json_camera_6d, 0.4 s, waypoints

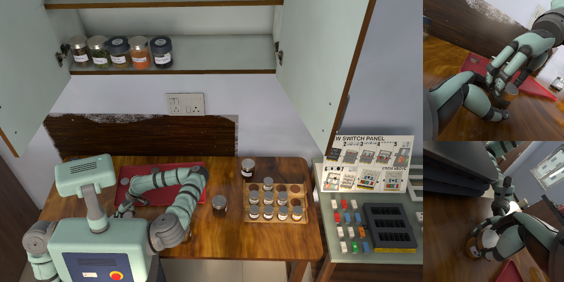R -399 359 1723, 4 68 73, -88 37 -30, 39, tips 13 12 104, 18 63 105, 3 64 105. L -403 380 1751, 93 6 37, 23 70 -68, 46, tips 12 -8 104, 18 -67 106, 3 -66 105. Base. Camera 2267, -4 -69 -73
{"right": {"position": [-0.399, 0.359, 1.723], "rotation": [0.470, 0.630, -0.617, -0.882, 0.367, -0.297], "gripper": 0.039, "thumb": [0.013, 0.012, 0.104], "index": [0.018, 0.063, 0.105], "middle": [0.003, 0.064, 0.105]}, "left": {"position": [-0.403, 0.380, 1.751], "rotation": [0.296, -0.710, -0.639, 0.225, 0.702, -0.676], "gripper": 0.046, "thumb": [0.012, -0.008, 0.104], "index": [0.018, -0.067, 0.106], "middle": [0.003, -0.066, 0.105]}, "base": [0.000, 0.000, 0.000]}

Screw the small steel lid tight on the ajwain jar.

{"right": {"position": [-0.400, 0.359, 1.723], "rotation": [0.415, 0.651, -0.636, -0.909, 0.327, -0.258], "gripper": 0.024, "thumb": [0.015, 0.040, 0.097], "index": [0.017, 0.047, 0.101], "middle": [0.003, 0.053, 0.102]}, "left": {"position": [-0.403, 0.380, 1.751], "rotation": [0.296, -0.710, -0.638, 0.225, 0.702, -0.676], "gripper": 0.028, "thumb": [0.014, -0.024, 0.102], "index": [0.017, -0.056, 0.104], "middle": [0.003, -0.061, 0.104]}, "base": [0.000, 0.000, 0.000]}
